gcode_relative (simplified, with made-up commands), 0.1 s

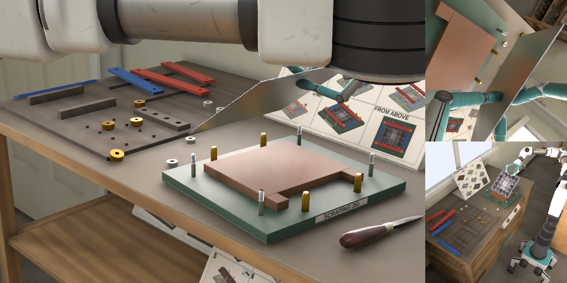R 552 -197 207, 10 79 -60, 6 60 80, 20, tips 0 6 194, 15 15 169, -15 15 169. Base. Camera -266 -840 508, 65 67 -36, 72 -70 0

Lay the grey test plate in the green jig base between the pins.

G91 G1 X0.0 Y0.0 Z0.0 A0.0 B0.0 C0.0 S30.6
M100 (base) 4.0 -13.6 -0.4
